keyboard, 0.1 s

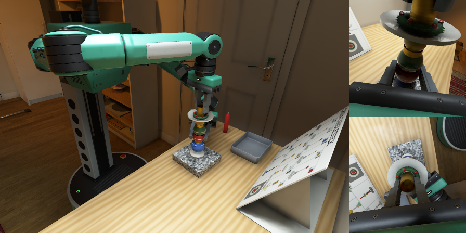R 100 305 632, 1 100 0, -63 0 78, 28. L 98 422 629, -26 30 -92, -96 0 27, 45. Base. Camera 541, 1 48 88, 100 -2 0

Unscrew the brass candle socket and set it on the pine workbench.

R> q12 x28 L> x10
